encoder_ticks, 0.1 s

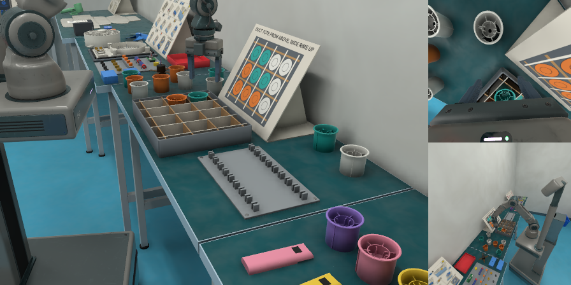R joints -28 36 -9 106 8 39 -45, 524 185 857, 0 0 -100, 87 -49 0, 80. Torso joints 493. Base. Camera 423 -1113 1236, 9 90 -43, 99 -10 -1
1724,2457,1948,3253,2140,2489,1531,80,493,0,0,2048

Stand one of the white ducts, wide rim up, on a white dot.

1683,2502,1951,3156,2137,2540,1586,80,493,0,0,2048
